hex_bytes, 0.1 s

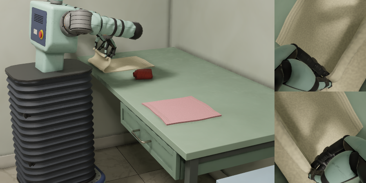R -177 553 2198, -32 92 -24, 73 40 55, 3, tips 13 30 104, 18 44 104, 4 46 105. L -257 554 2390, -40 92 -6, -91 -40 -13, 0, tips 12 -30 105, 17 -43 106, 3 -42 105. Base. Camera 1445, 0 33 94, 100 0 0

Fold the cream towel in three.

7CB9038128918067FEFFF8008008008008008008008008007C76FF80976F808805FFF800800800800800800800800800800800800
